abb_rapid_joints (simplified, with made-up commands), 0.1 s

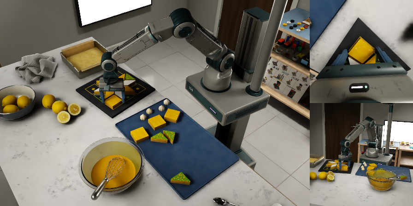R joints -9 40 -28 89 22 56 -88, 617 -95 38, 1 0 -100, 88 -47 1, 87. Torso joints 510. Base. Camera 975 954 1004, -36 -65 -67, -87 49 1
MoveAbsJ [-9.0,40.1,-27.9,89.4,21.6,55.5,-87.7], v10, fine, tool0;
g_MoveTo 86.9;
Set_torso [509.7];
Set_base [0.0,0.0,0.0];

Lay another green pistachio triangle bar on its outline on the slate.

MoveAbsJ [-10.7,38.8,-30.0,88.6,21.7,58.2,-86.7], v150, fine, tool0;
